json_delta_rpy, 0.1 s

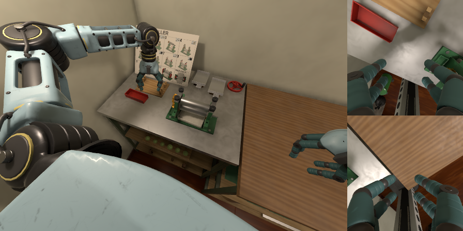R 370 -265 215, 0 0 -100, -51 -86 0, 32, tips 19 -24 131, 19 24 131, -19 24 131, -19 -25 131. L 453 353 157, -17 3 -99, 52 -85 -11, 66, tips 18 41 131, 19 -41 131, -19 -41 131, -19 41 131. Base. Head 29 56. Camera 116 34 561, 49 27 -83, 48 -88 0

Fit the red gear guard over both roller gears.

{"left": {"position": {"x": 0.3, "y": 24.4, "z": -10.6}, "rotation": {"roll": 0.3, "pitch": -1.1, "yaw": 6.9}}}
